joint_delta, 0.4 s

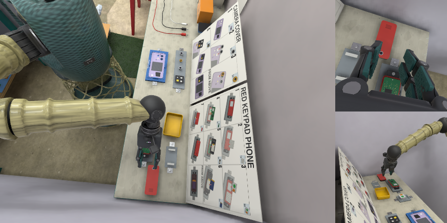R joints 126 20 60 100 87 86 117, 805 -56 79, 44 -41 -80, -69 -72 -1, 46. Torso joints 424. Camera 864 -76 738, -24 29 -93, 62 78 8

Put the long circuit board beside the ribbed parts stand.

R513487520563521523568500 T499
